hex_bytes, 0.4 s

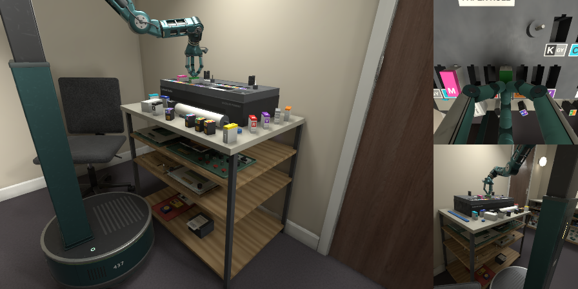R -124 128 1319, 0 100 0, 27 0 -96, 1, tips 0 -10 151, 8 5 150, -7 4 151. Base. Camera 1107, 1 38 92, 100 -2 0

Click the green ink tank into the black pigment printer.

80280B88D800800800F6F8008047FF7F87F97FD7F77FC7FE800800800
